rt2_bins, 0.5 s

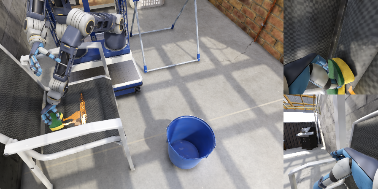R 644 -207 753, 66 55 -51, 71 -67 20, 81, tips 13 -10 103, 18 89 104, 3 90 105, -11 90 102. L 650 -319 393, 48 7 -88, 2 100 9, 22, tips 10 -8 105, 18 -41 105, 3 -43 106, -10 -49 102. Camera 1330 -18 1278, -62 18 -77, 30 96 -1

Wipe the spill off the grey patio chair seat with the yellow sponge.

0 128 128 128 128 128 128 0 128 128 128 128 128 128 128 128 128 128 128 128 142 182 129 118 127 127 225 128 132 129 128 126 129 128 127 128 128 127 128
